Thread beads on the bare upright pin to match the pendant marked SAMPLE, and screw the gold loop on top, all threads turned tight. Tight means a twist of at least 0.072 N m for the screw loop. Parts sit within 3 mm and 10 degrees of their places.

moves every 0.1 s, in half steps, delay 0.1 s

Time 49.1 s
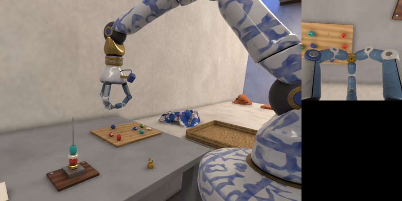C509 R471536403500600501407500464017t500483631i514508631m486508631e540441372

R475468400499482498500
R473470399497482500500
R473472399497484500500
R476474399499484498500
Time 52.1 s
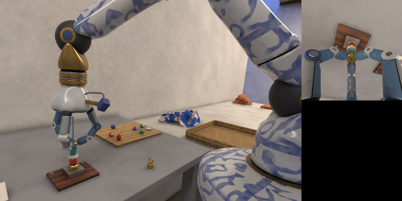C509 R459551357500600500418500443017t500483631i514508631m485508631e529446359

Rt500499500i501500500m499500500
Rt500498499i501501499m499501499
Rt500498499i502501499m498501499
R500496500t500497500i502501500m498501500
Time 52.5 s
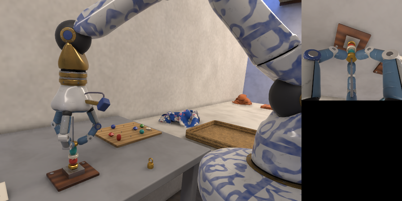C509 R459551357500600500418500443021t500481631i516509631m484509631e529446359

R500472500i502501500m498501500
R502442499i502502501m498501501
R504414502i502502501m498501501
R506404511499502498500t500499501m499501501
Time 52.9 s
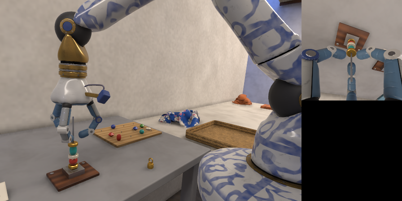C509 R459539357499600500418500443026t500479632i518510632m482510632e534442358

R515424542499510498500
R530456576502518499500m499501500
R536486597502522499500
R537508601499522498500
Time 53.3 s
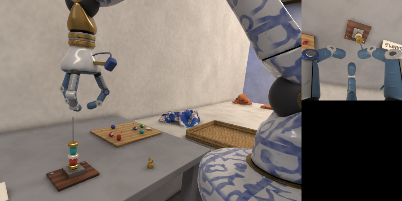C509 R465528371500600500412500453028t500478633i519511632m481511632e541438361

R537524601499522498500
R538532600500522500500
R540536599502522499500
R537538598502522499500
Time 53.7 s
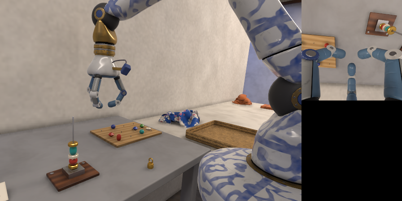C509 R472534390500600499406500467028t500478633i519511632m480511632e543438368

R535538599500522500500
R537536598501522502500e496516531
R537536598503522500500e493518533
R537536598502522499500e494522541
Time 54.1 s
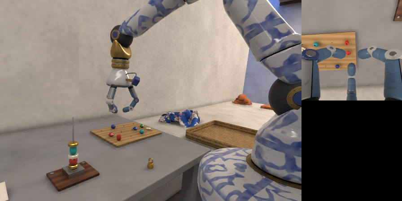C509 R481543415500600500401500485029t500478633i519511632m480511632e542442376

R537538598500522500500
R537538595501522502500
R535542589503522500500
R529546579502522499500
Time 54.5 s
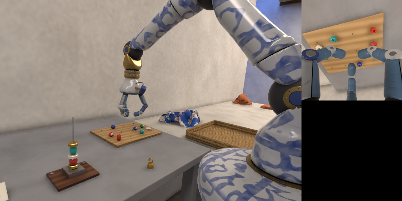C509 R490552435500600500400500502029t500478633i519511632m480511632e541449387

R518546552500514500500
R509540524501506502500
R503522508
R500506500
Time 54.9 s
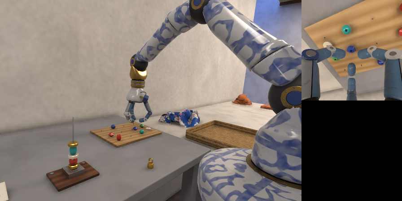C509 R492560443500600499400500509029t500478633i519511632m480511632e540454392

hold
hold
R500516500
R500530500
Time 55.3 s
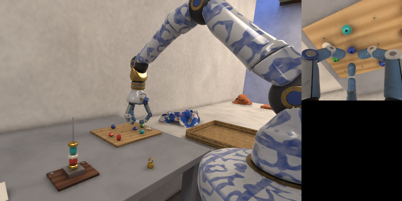C509 R492561443500600500400500509029t500478633i519511632m480511632e539454393

R500534500
R500528500
R500520500
R500510500
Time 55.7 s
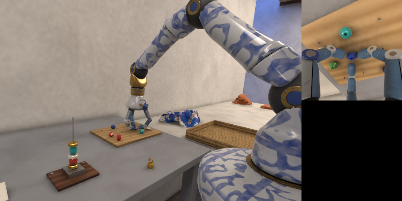C509 R492568443500600500400500509029t500478633i519511632m480511632e538457394

R500504500
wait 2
Rt500503500i498499500m502499500
Rt500505500i496498500m504498500
Rt500505500
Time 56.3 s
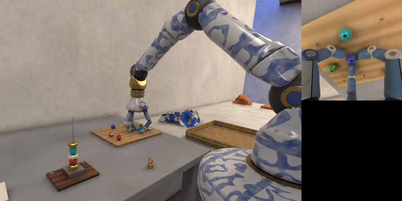C509 R492568443500600500400500509026t500479632i518511632m481511632e537457394

Rt500504500i496498500m504498500
Rt500503500i496497500m504498500
Rt500499500i499499500m501500500
Rt500501498i497498497m503498497
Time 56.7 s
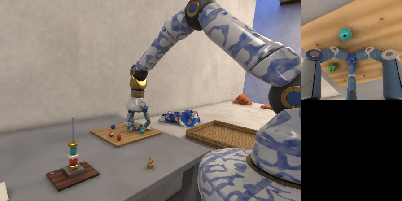C509 R492568443500600500400500509019t500483633i515509633m484509633e537457394

Rt500503497i494497495m506497495
R502498499t500504497i494496495m507496495
R502482499i494497497m506497497
R499464498
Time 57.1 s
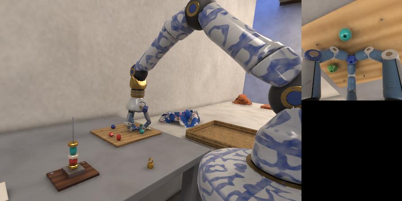C509 R492567443500600500400500509017t500483631i514508631m485508631e538456394

R497440492500494500500
R494424482500486500500
R484430454500480500500
R473446424499480498500
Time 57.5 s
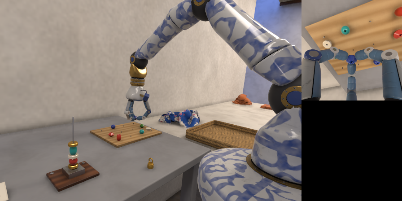C509 R490553438499600500400499500017t500483631i514508632m485508632e542449388

R468456411499480498500
R465462408500478500500
R465464408500478500500
R464464406499478498500
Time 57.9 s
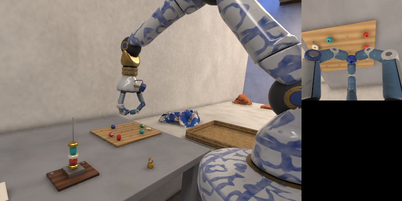C509 R481543415500600501402500482017t500483631i514508632m485508632e543442378

R465464405499480498500
R465466405499480498500
R465464408498478501500
R464464406498478501500
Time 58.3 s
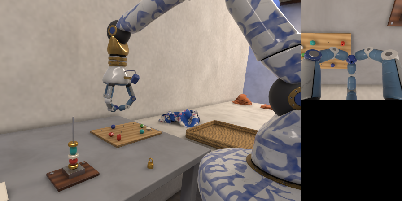C509 R475536397500600500405500468017t500483631i514508632m485508632e544439369

R467466406499480498500
R465468405499480498500
R464472406498478501500
R464478406498478501500
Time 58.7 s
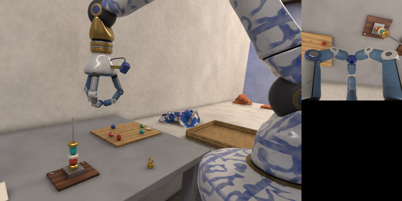C509 R466529374500600500413500451017t500483631i514508632m485508632e542438362

R466488409499482498500
R470496417500484500500
R477506439498490501500
R487510464
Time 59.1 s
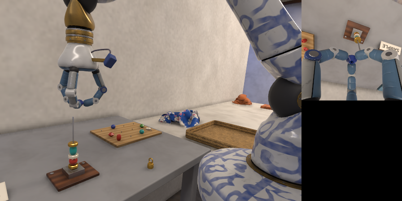C509 R460528359500600500418500443017t500483631i514508632m485508632e538440358

R493508485
Rt500503499i494497496m505496497
hold
hold
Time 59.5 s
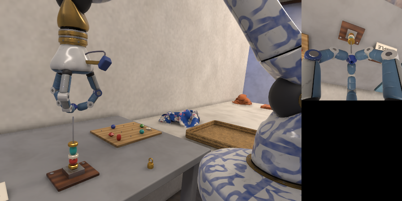C509 R459529357500600500418500443017t500483632i514508631m485508632e537440357

R500510500
R500520500
R500520500
R500518500
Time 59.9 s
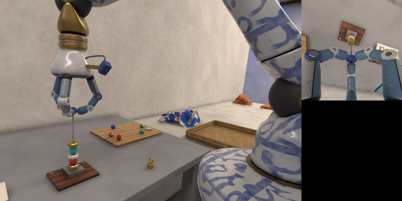C509 R459533357500600500418500443017t500483632i514508631m485507632e536441358

R500524500
R500534500
R500548500
R500556500
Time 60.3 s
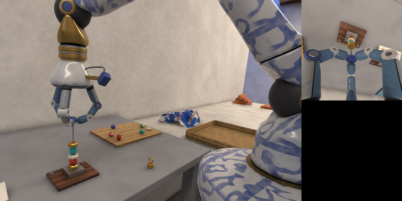C509 R459540357500600500418500443017t500483632i514508631m485507632e533443358

R500552500t500504498i496497497
R501540502
R501520502
hold
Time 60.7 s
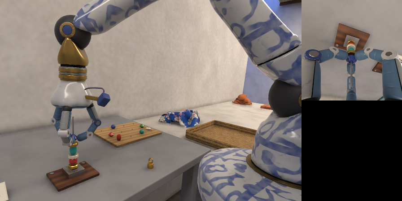C509 R459549357500600500418500443017t500483632i514508631m485507632e530445359

R500500500
R500500500
Rt500503499i496498498m504498498
Rt500501499i499499499m502499499
Rt500499500i501500500m499500500
